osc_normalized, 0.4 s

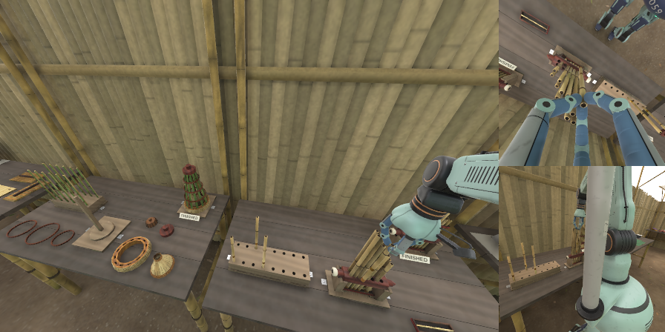R 401 -129 397, 0 2 -100, -3 100 2, 5, tips 0 -8 146, 11 6 146, -10 6 146. Base. Head 11 34. Camera 57 227 854, 82 16 -56, 19 -98 0

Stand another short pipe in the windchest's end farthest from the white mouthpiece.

[0.046, -0.466, -0.005, 0.001, -0.002, 0.219, 0.86, 0.000, 0.000, 0.000, -0.001, 0.004, -0.009, 0.000, 0.000, 0.000, 0.000, 0.000, 0.000, 0.000, 0.000]
